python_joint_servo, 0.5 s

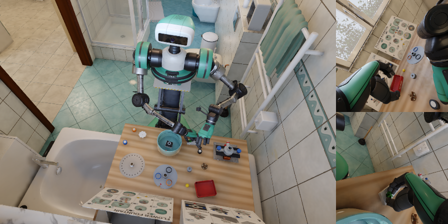R joints 49 0 -64 72 69 -68 -74, 400 184 31, 20 13 -97, -55 83 0, 16, tips 15 31 124, 24 61 125, 6 61 125, -10 40 65, -21 39 58. L joints 21 58 -16 125 45 -62 5, 505 240 203, 32 12 -94, -82 53 -21, 46, tips 15 -16 124, 23 -77 126, 6 -77 126, -10 -40 66, -21 -39 60. Torso joints 297. Base. Camera 1046 75 1220, -59 -6 -81, -14 99 3
right.servo_j([0.854, -0.004, -1.113, 1.260, 1.201, -1.195, -1.288])
right.gripper.move(0.016)
right.move_thumb(0.015, 0.031, 0.124)
right.move_index(0.024, 0.061, 0.125)
right.move_middle(0.006, 0.061, 0.125)
right.move_ring(-0.010, 0.040, 0.065)
right.move_little(-0.021, 0.039, 0.058)
left.servo_j([0.372, 1.015, -0.288, 2.174, 0.792, -1.078, 0.086])
left.gripper.move(0.046)
left.move_thumb(0.015, -0.016, 0.124)
left.move_index(0.023, -0.077, 0.126)
left.move_middle(0.006, -0.077, 0.126)
left.move_ring(-0.010, -0.040, 0.066)
left.move_little(-0.021, -0.039, 0.060)
torso.move(0.297)
base.move(0.000, 0.000, 0.000)

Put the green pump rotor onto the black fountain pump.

right.servo_j([0.895, 0.064, -1.064, 1.454, 1.171, -1.269, -1.077])
right.gripper.move(0.001)
right.move_thumb(0.016, 0.045, 0.119)
right.move_index(0.023, 0.053, 0.123)
right.move_middle(0.005, 0.053, 0.122)
right.move_ring(-0.010, 0.040, 0.059)
right.move_little(-0.021, 0.039, 0.054)
left.servo_j([0.373, 1.014, -0.288, 2.174, 0.791, -1.079, 0.087])
left.move_ring(-0.010, -0.040, 0.065)
